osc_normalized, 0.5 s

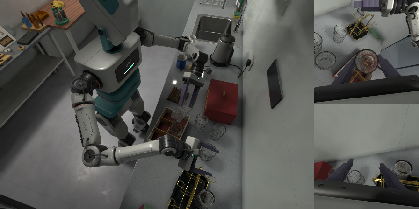R 704 -205 238, 70 33 -63, 10 -92 -37, 93. L 483 13 254, 10 -77 -63, -53 -57 63, 76. Base. Camera 611 -519 1000, -29 50 -81, 87 48 -1

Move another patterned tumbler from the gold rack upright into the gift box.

[0.207, -0.538, -0.212, -0.439, 0.281, -0.061, -0.45, -0.046, 0.052, -0.081, 0.510, -0.256, -0.053, -0.05, 0.000, 0.000, 0.000]
